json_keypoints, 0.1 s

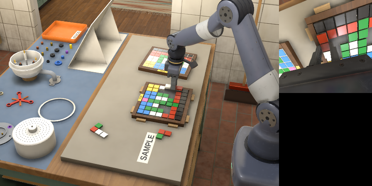R 457 -289 69, 0 0 -100, 1 100 0, 25. Base. Camera 276 1036 1035, 20 -77 -61, -97 -25 0
{"arm": {"points": [456.8, -288.7, 189.1, 456.6, -310.9, 69.1, 457.3, -266.2, 69.1]}, "base": [0.0, 0.0, 0.000]}

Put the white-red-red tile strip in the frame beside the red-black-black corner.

{"arm": {"points": [457.7, -287.5, 189.6, 457.5, -307.6, 69.5, 458.1, -266.9, 69.6]}, "base": [-0.1, -0.2, 0.000]}
